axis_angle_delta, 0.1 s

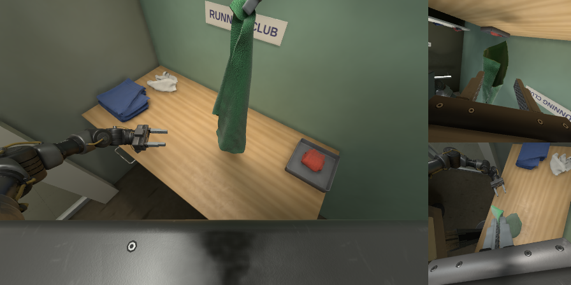R 517 -72 1511, 0 59 -81, 99 -11 -8, 4. L 519 227 1042, 3 -100 -9, 100 3 0, 59. Base. Head 0 57. Camera 120 0 1623, 54 0 -84, 0 -100 0

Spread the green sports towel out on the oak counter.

right position: 0.0 0.0 0.0; rotation: 0.06 -0.56 0.83 0.2; gripper: 0.1
left position: 0.0 0.0 0.0
base: 0.0 0.0 0.0
